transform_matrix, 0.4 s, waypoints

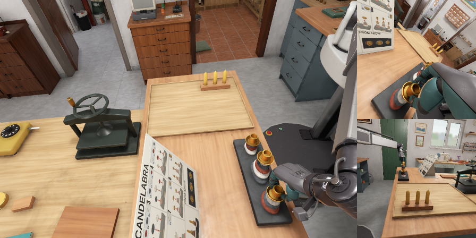R 443 631 938, 0 0 -100, 46 -89 0, 24, tips 12 28 121, 22 69 123, 5 65 122, -8 29 64, -17 31 56. Base. Camera 650 913 1532, 17 -67 -72, -98 -15 -9
matrix: 0.890 0.456 0.004 0.443 0.456 -0.890 0.001 0.631 0.004 0.001 -1.000 0.938; gripper: 0.024; thumb: 0.012 0.028 0.121; index: 0.022 0.069 0.123; middle: 0.005 0.065 0.122; ring: -0.008 0.029 0.064; little: -0.017 0.031 0.056
base: 0.000 0.000 0.000

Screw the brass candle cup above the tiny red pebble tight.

matrix: 0.555 0.832 0.003 0.444 0.832 -0.555 0.000 0.632 0.002 0.002 -1.000 0.938; gripper: 0.044; thumb: 0.014 0.019 0.121; index: 0.023 0.076 0.123; middle: 0.006 0.078 0.122; ring: -0.008 0.029 0.070; little: -0.017 0.031 0.064
